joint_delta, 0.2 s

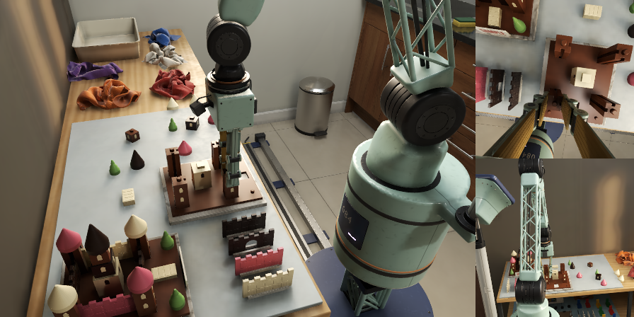R joints 11 19 142 0 19 -11, 466 -88 882, 0 0 -100, 0 -100 0, 32. Torso joints 22. Base. Camera 645 598 1454, -22 -77 -60, -96 28 0

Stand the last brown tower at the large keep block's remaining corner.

R500500500500500500512
